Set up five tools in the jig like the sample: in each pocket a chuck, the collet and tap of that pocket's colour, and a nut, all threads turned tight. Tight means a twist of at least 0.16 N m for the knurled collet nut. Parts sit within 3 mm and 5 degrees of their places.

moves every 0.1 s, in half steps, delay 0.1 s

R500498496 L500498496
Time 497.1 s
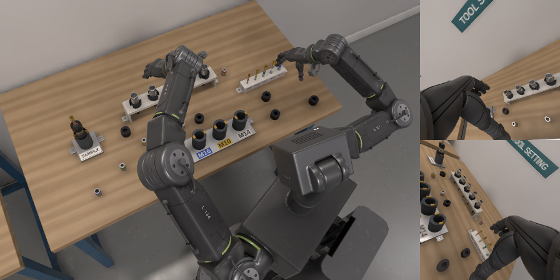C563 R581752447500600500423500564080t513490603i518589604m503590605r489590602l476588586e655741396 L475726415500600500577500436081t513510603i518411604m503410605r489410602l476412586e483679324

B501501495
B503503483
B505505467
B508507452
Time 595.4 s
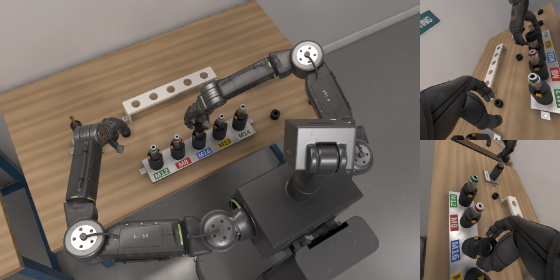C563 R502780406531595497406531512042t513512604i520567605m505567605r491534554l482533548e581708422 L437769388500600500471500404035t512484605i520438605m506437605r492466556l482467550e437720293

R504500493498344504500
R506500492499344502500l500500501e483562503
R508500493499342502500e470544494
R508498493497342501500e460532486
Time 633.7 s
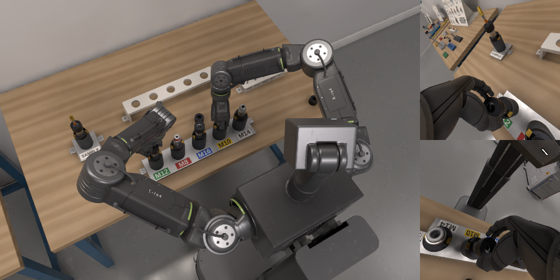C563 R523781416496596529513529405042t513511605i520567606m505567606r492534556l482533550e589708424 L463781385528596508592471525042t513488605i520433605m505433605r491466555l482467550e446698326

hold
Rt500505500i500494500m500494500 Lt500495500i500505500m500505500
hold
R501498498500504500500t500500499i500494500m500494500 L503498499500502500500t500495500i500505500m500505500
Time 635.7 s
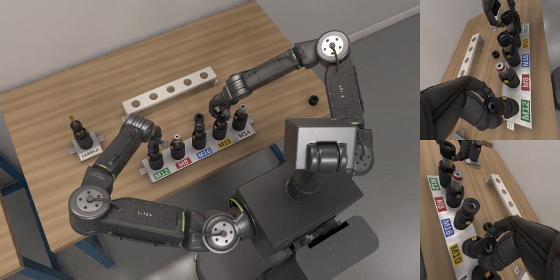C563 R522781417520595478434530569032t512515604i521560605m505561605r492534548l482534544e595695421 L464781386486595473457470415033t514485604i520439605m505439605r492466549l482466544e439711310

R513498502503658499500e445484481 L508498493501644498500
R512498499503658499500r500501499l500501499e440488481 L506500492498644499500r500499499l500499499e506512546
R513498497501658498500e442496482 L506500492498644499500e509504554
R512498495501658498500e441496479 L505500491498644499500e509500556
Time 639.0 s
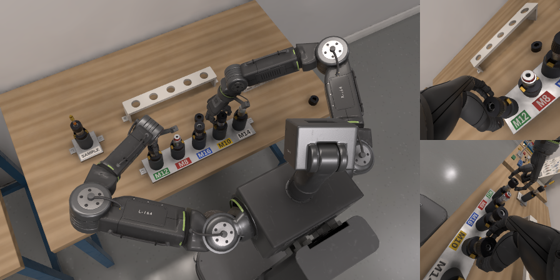C563 R523781417526595517419530449043t513511604i520567605m505567606r492534555l481534549e599710426 L463781386519595477560470426043t513488604i520433605m505433605r492466554l482468549e439709313

R508498493497356501500e462540501 L499498493499354502500e522460563
R507498495497356501500e450510493 L500498491499354502500e532444570
R509498496497364501500e442476486 L501496489499362502500e542438573
R506498496500400500500e454468485 L500496491498398504500e532452552
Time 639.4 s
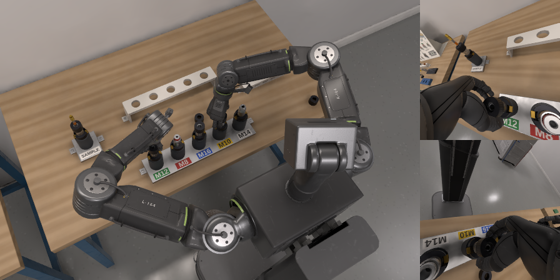C563 R523781416506596529481529406043t513511604i520567605m505567606r492534555l481534549e592712426 L463781386530595498595470492043t513488604i520433605m505433605r492466555l482468550e443701322

hold
R503498499
R503498499500492500500
Rt499501500
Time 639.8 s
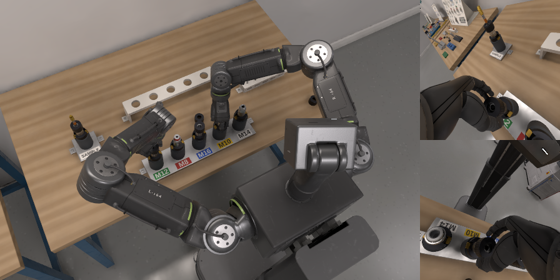C563 R523781416496596529513529405043t513511604i520567605m505567606r492534555l481534549e589710424 L463781385528596508592471525043t513488604i520433605m505433605r492466555l482468550e446698326

R503500499
hold
Rt500505500i500495500m501494499l501499501 Lt500495500i500505500m500505500
R501500498500502500500e493490496
R501498498500504500500t500500501i500495500 L503498499500502500500t500495500i500505500m500505500
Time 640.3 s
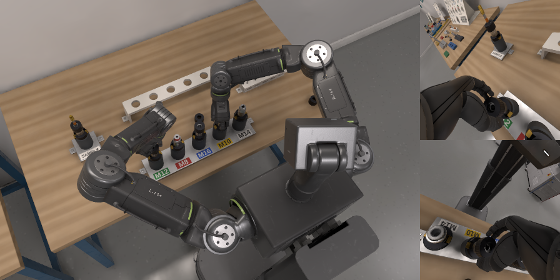C563 R523781416496596529514529405039t513513604i520565606m505564605r492534555l482533549e589709424 L463781385528596508592471525039t513487605i520435606m505435605r492466555l482468550e446698326

Rt500499500i500494500m500495500 L503498499500504500500t500501500i500506500m500505500
R501498498500510500500 L501498498500510500500i500506500m500501500
R501500498500520500500i500499500m500496501 L501498498500520500500t500496499i500502499m500501499
R500500500502550501500t500505499i500498499m500500499e511492501 L502500501500546500500t500489499i499503499m500503499r500500499l500499499
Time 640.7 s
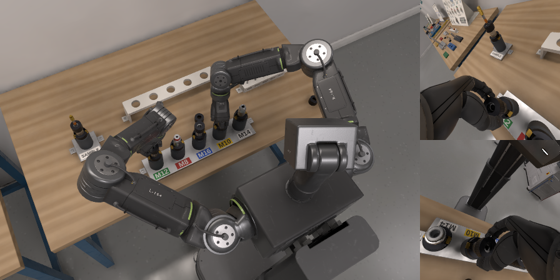C563 R523781416497596529510529405036t513512605i520560606m506560605r492534555l482533550e589708424 L463781385528596506593471522036t513488605i520440606m505439606r492466555l482468550e446698325

R499498502502590501500t501511499i499495499m500497499r500500498l500500499 L504500505500584500500t500483497i499505498m500506498r500500497l501500498
R496498503502626501500t501516497i499492498m499494497l500500498e528468498 L504500506500616500500
R495498502500646500500t502515498i499491498m499493498r500500497 L504498506501634498500i499507498l501500498e475530447
R495498504499654502500t503515498i499490498m499491498l501500498 L506498505501640498500t500485497i499507499m500507498r500500498l500500498e470552440
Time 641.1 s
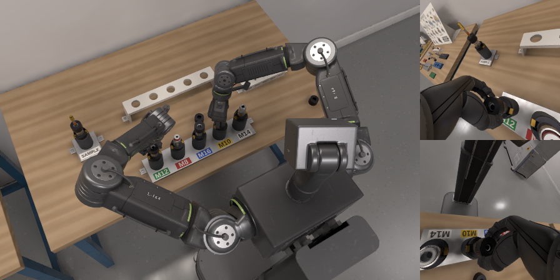C563 R523781416512595528463530412033t512514604i520560605m505560605r492534554l482533549e593703424 L463781386528596492593471478033t513485604i520439605m505439605r492466553l483468548e443700320

R497498505499656502500r500500498l501501498e525454490 L506498505503642499500r500500498e469566437
R499498506499658502500r500500498e529476497 L507500504502642501500r500500498l500500498
R502498505499658502500r500500498l500500498e526494502 L508500502502642501500t499487497i500506499m500506498r499500498
R504500506501658503500e514492498 L509498500502642501500t499485497i500507499m500507498r499500498l500499498
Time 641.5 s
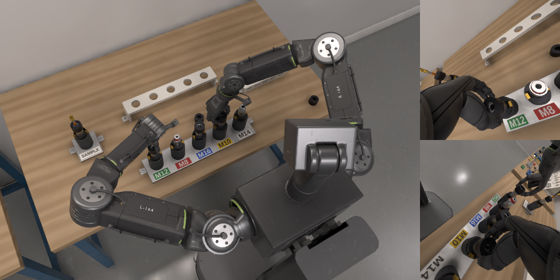C563 R522781417529595509409531472033t512514605i520559605m505560605r492534551l483534546e597698423 L464781386515595474549470418033t514485604i520439605m505439605r492466550l482467546e439708311

R505500507501658503500t503515497r500500498l500500498e503498499 L509498500501644498500r500500498
R506500505501658503500e487492495 L510498498501644498500r500499498
R507498504502658501500 L508498497501644498500l500499499
R510498503502658501500m501491497r500501498l500501499 L509498496501642498500
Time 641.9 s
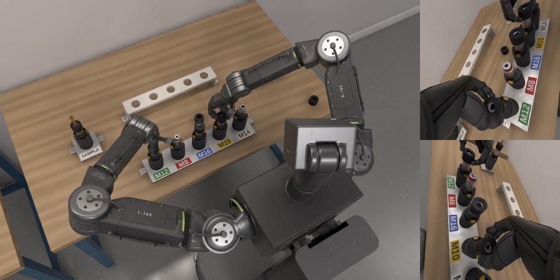C563 R522781417525595483420530552032t512515604i520560606m504560606r492534549l482534544e596696422 L464781386492595471475470408033t513485604i521440605m505439605r492465548l482466544e439710310

R511498501503658499500e447486484 L508498493501642498500
R512500499503658499500e442488482 L508498493501644498500
R511498496503658499500e434484475 L506500492501644498500r500499499l500499499e509510549
R509498496503658499500e436488476 L505500491498644499500e510504555
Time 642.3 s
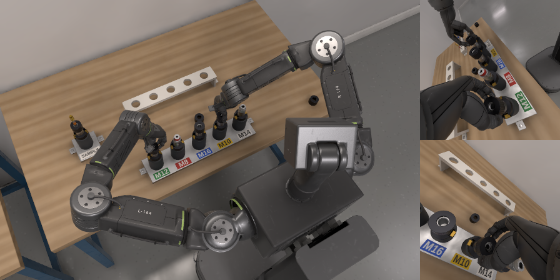C563 R523781418502595470490530595032t512515604i521560606m506561606r492535548l482535543e588694419 L464781386474596486416470454033t514485604i521439605m505439605r492465548l482466543e439713314

R510498494501658498500e441496479 L505498491498644499500e515494559
R508498493501632498500 L502500492498644499500e520474562
R505498494501584498500 L502500492498644499500e526462565
R505498496501542498500 L501498494497620501500e525458553
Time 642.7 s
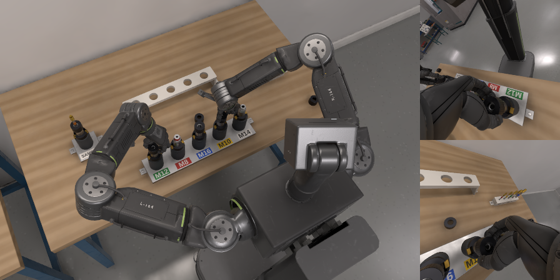C563 R523781417480596478562530572032t512515604i521560606m506560606r492535548l482535543e581693417 L464781385473596510409471529033t513484604i521439605m505439605r492464547l481465543e441710322

L500498496497576501500
Rt503512498i498491498m499492497r500501499l500501499 L502498496499538502500
Rt502509498i498492498m499493497 L504498497499514502500
Lt498486497i498507498
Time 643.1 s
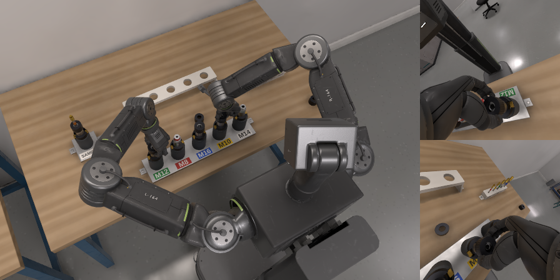C563 R524781417479596481570529565032t513515604i520560606m505560605r492535547l482535543e580693416 L464781385479596520429471564033t513484604i521439605m505439605r492464547l481465543e443707326

Rt501511498r499501500 L503498499
Rt501513498i499491498m500493498
R502498496499498502500t501510499i499493499m500494499 Lt498489498i499506499m501505499
R501498498499492502500t500503500i500498500m500498500r501500500 L503498499500492500500t500496500i500502500m500502500
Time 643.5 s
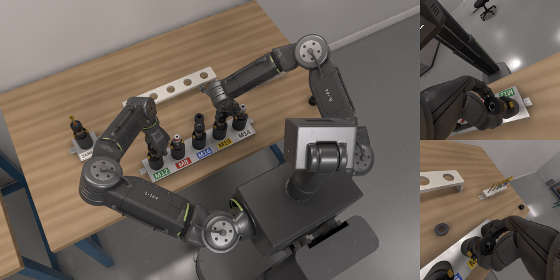C563 R523781417479596481570529565033t513514604i520560605m505560605r491536547l482536543e580693416 L464781385479596520430471565033t513484604i520439605m505439605r492464547l481465543e443707326

R501498498500478500500t500499500i500501500m500501500 L503498499500478500500t500501500i501500500m500499500
R498498499500442500500t500498500i500501500 L504498502502440501500t500501500i500499500e498494490
R497498501500404500500t500498500i500501500m500502500 L504500505501402503500t500502500i500498500m500498500
R495498502500376500500t500497500i500502500m500502500 L504500505499374502500t501502500i499497500m500498500
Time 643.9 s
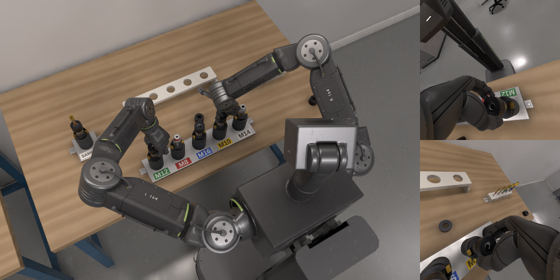C563 R523781417485596475551529581037t514513604i520563606m505562605r492536547l482536542e582693417 L464781385474596513415471544037t513487605i520437605m505437605r492464547l481465543e443706325

R496498500500362500500i500503500m500503500e544502515 L504498505500362500500t501503500i500497500m500497500e484512456
R495500497500358500500t500499500 L504498506501358498500t500502500i500497500e482520448
R495500497500358500500r500499500 L502498505501356498500m500498500r500502502l500501501e482524446
R497500496500358500500t499501500i500502500m500502500r499500503l500499501 L499498506503354499500t499500500m500498500r500502505l501502504
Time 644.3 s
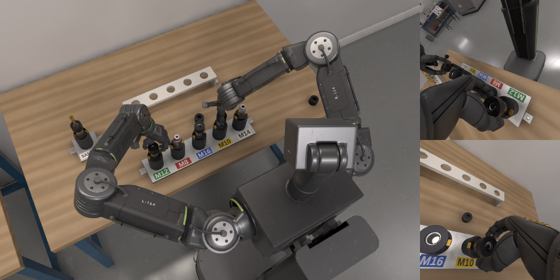C563 R522781417507596471479530593041t514511604i520565606m505565605r492536547l482536542e589693419 L464781386472595490409470471042t513489605i520434605m505435605r492465547l481465543e440708317

R497498496499358502500r499499504l500499503e549520518 L497498505503354499500r500501504l500501503e489512456
R498498495499356502500l501498506 L497498505503354499500r500500503l501501505
R498498495499356502500m501501500r500499505 L498498504503356499500r500500502e494512472
R500500496501358503500r500499504l500500502 L496498503503356499500m501500500l501501503
